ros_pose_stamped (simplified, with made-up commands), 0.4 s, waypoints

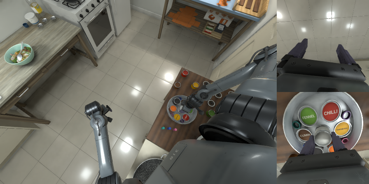R 80 -426 54, 0 0 -100, -21 98 0, 53. L 462 33 124, 0 0 -100, 0 100 0, 94. Base. Camera 199 -40 916, 25 -26 -93, -72 -69 0
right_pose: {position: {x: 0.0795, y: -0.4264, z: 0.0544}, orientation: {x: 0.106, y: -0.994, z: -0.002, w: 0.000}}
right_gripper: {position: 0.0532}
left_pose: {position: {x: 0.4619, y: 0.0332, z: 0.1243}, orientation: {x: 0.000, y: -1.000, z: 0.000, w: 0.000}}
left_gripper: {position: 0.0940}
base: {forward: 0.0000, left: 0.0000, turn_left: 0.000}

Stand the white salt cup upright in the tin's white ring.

right_pose: {position: {x: 0.0805, y: -0.4269, z: 0.0420}, orientation: {x: 0.107, y: -0.994, z: 0.000, w: 0.000}}
right_gripper: {position: 0.0471}
left_pose: {position: {x: 0.4619, y: 0.0332, z: 0.1242}, orientation: {x: 0.000, y: -1.000, z: 0.000, w: 0.000}}
base: {forward: 0.0000, left: -0.0001, turn_left: 0.000}
